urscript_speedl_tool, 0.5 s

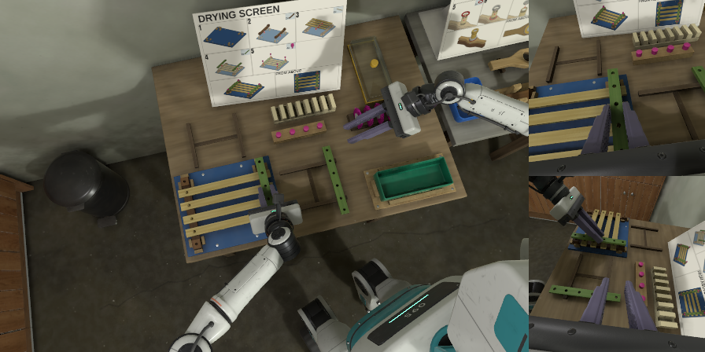R 228 946 362, -71 68 -16, -22 -1 97, 30. L 1 1056 226, -15 76 64, 97 0 23, 23. Base. Camera 1921, -1 97 25, 100 1 0

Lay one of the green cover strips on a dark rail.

speedl(in_tool([0.000, 0.000, 0.000, 0.00, 0.00, 0.00]), a=5) # right
rq_move(196) # right
speedl(in_tool([-0.019, 0.000, 0.021, 0.00, 0.00, 0.00]), a=5) # left
rq_move(255) # left
set_base([0.000, 0.000, 0.000])
